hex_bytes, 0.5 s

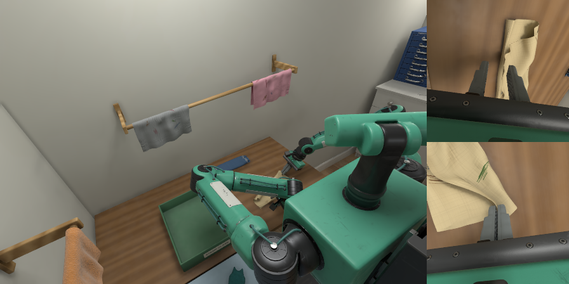R 292 921 877, -49 87 2, -44 -27 86, 2. L 192 896 664, -22 88 43, -41 -48 77, 29. Base. Camera 1730, -8 60 80, 99 13 0

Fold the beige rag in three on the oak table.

800800800800800800F937C978683261780580ABC0800800800
